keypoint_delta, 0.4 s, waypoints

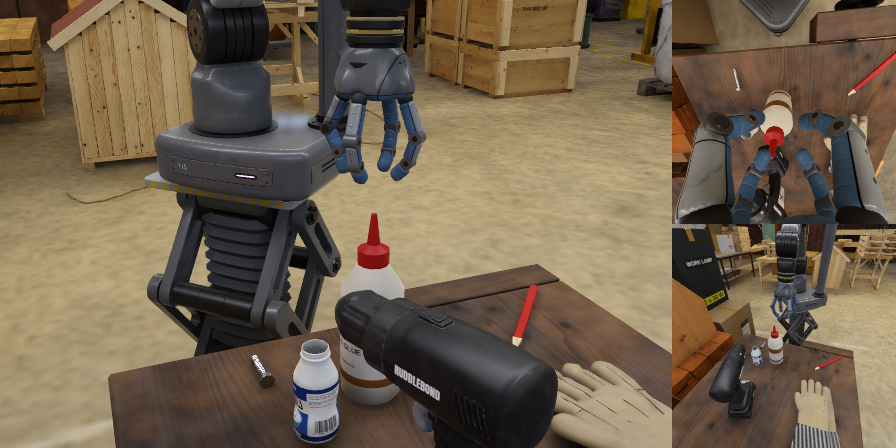R 40 220 687, 0 100 -8, 88 -4 -47, 49, tips 0 -34 123, 28 0 123, 0 28 123, -29 0 123. Camera 466, 0 39 92, 100 0 0

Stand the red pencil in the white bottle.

R562545555518500508481501504t500508498i495500499m500496499r505500499
